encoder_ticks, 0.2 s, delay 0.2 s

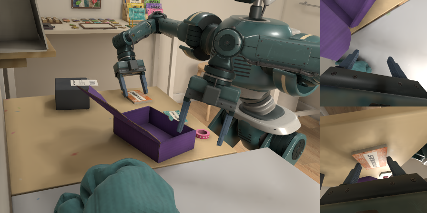R joints 95 100 -104 130 -64 64 -63, 294 -279 820, 5 59 -80, -100 9 1, 74. L joints 117 55 -104 113 -86 84 -86, 462 239 927, 26 1 -97, -59 79 -15, 83. Torso joints 255. Base. Camera 963 718 1275, -57 -72 -39, -80 60 7
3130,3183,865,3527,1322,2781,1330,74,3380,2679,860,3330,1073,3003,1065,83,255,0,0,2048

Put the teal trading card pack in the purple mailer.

3145,3194,895,3525,1344,2820,1336,70,3378,2655,867,3379,1071,3002,1137,83,255,0,0,2048
